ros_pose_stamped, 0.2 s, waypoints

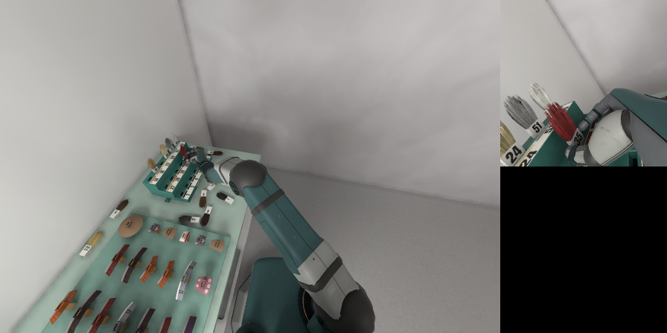R 530 655 78, 0 96 -26, 100 0 0, 16, tips 16 25 124, 15 69 125, 7 44 66. Base. Head 13 50. Camera 15 191 715, 63 15 -77, 23 -97 0
pose: {position: {x: 0.5298, y: 0.6552, z: 0.0780}, orientation: {x: -0.562, y: -0.561, z: -0.431, w: 0.428}}
gripper: {position: 0.0162}
thumb: {thumb_x: 0.0156, thumb_y: 0.0249, thumb_z: 0.1242}
index: {index_x: 0.0153, index_y: 0.0687, index_z: 0.1251}
middle: {middle_x: 0.0066, middle_y: 0.0435, middle_z: 0.0660}
base: {forward: 0.0000, left: 0.0000, turn_left: 0.000}
head: {pan: 0.233, tilt: 0.873}

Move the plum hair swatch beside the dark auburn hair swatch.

pose: {position: {x: 0.5294, y: 0.6532, z: 0.0788}, orientation: {x: -0.562, y: -0.561, z: -0.431, w: 0.428}}
gripper: {position: 0.0173}
thumb: {thumb_x: 0.0155, thumb_y: 0.0238, thumb_z: 0.1242}
index: {index_x: 0.0151, index_y: 0.0694, index_z: 0.1250}
middle: {middle_x: 0.0066, middle_y: 0.0436, middle_z: 0.0716}
